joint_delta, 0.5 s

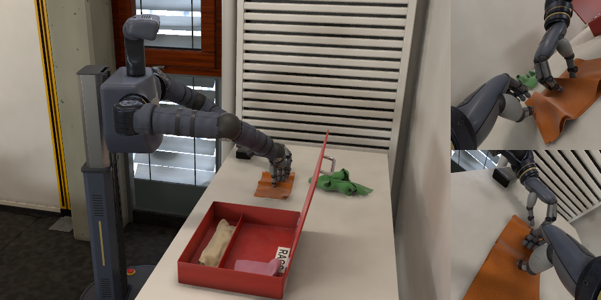R joints 90 8 -127 66 -25 22 116, 582 73 819, 3 12 -99, 21 97 12, 33, tips 15 22 124, 21 70 126, 4 71 126, -13 71 122, -28 74 109. L joints 43 53 -70 94 -18 -7 84, 613 173 838, 48 -35 -81, -69 42 -59, 18, tips 15 -30 125, 21 -63 125, 4 -63 125, -12 -64 121, -28 -66 109. Torso joints 680. Base. Camera 482 -1881 1747, -5 92 -38, 100 6 0

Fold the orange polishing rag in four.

R483492518484504496487486t499503500i499498500m500497500r500498500l500497500 L500500500501500500500501t500500500i500500500m500500500r500500500l500500500 B500500500
